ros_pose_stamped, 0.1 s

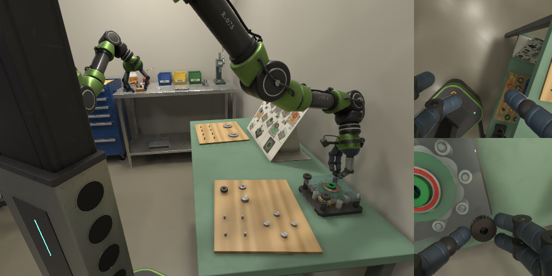R 445 -637 80, 10 5 -99, 92 37 11, 23, tips 0 -21 145, 12 20 147, -12 19 147. L 512 278 307, 18 3 -98, 66 -75 10, 57, tips 0 31 145, 12 -57 147, -12 -29 147. Base. Camera -345 -508 515, 82 40 -41, 42 -91 -3
right_pose: {position: {x: 0.4452, y: -0.6367, z: 0.0803}, orientation: {x: 0.557, y: 0.828, z: 0.049, w: 0.030}}
right_gripper: {position: 0.0234}
right_thumb: {thumb_x: 0.0000, thumb_y: -0.0212, thumb_z: 0.1452}
right_index: {index_x: 0.0115, index_y: 0.0198, index_z: 0.1473}
right_middle: {middle_x: -0.0115, middle_y: 0.0187, middle_z: 0.1466}
left_pose: {position: {x: 0.5124, y: 0.2784, z: 0.3074}, orientation: {x: 0.931, y: 0.354, z: 0.088, w: 0.018}}
left_gripper: {position: 0.0573}
left_thumb: {thumb_x: 0.0000, thumb_y: 0.0310, thumb_z: 0.1455}
left_index: {index_x: 0.0115, index_y: -0.0574, index_z: 0.1469}
left_middle: {middle_x: -0.0115, middle_y: -0.0294, middle_z: 0.1469}
base: {forward: 0.0000, left: 0.0000, turn_left: 0.000}

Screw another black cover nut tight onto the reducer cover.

right_pose: {position: {x: 0.4454, y: -0.6366, z: 0.0815}, orientation: {x: 0.275, y: 0.960, z: 0.053, w: 0.017}}
right_gripper: {position: 0.0290}
right_thumb: {thumb_x: 0.0000, thumb_y: -0.0234, thumb_z: 0.1451}
right_index: {index_x: 0.0115, index_y: 0.0228, index_z: 0.1473}
right_middle: {middle_x: -0.0115, middle_y: 0.0221, middle_z: 0.1466}
left_pose: {position: {x: 0.5122, y: 0.2790, z: 0.3073}, orientation: {x: 0.931, y: 0.355, z: 0.088, w: 0.018}}
left_thumb: {thumb_x: 0.0000, thumb_y: 0.0312, thumb_z: 0.1455}
left_index: {index_x: 0.0115, index_y: -0.0574, index_z: 0.1470}
left_middle: {middle_x: -0.0115, middle_y: -0.0299, middle_z: 0.1468}
base: {forward: 0.0000, left: 0.0001, turn_left: 0.001}
